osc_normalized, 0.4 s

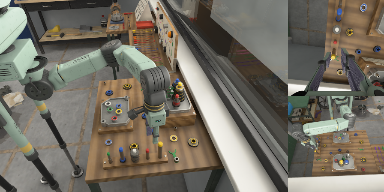R 682 -319 155, -1 0 -100, -8 100 0, 29. Base. Camera 602 -745 708, 9 76 -65, 99 -15 -3

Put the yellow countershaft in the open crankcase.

[0.117, -0.033, -0.083, 0.000, 0.000, 0.000, 0.51, 0.000, 0.000, 0.000]
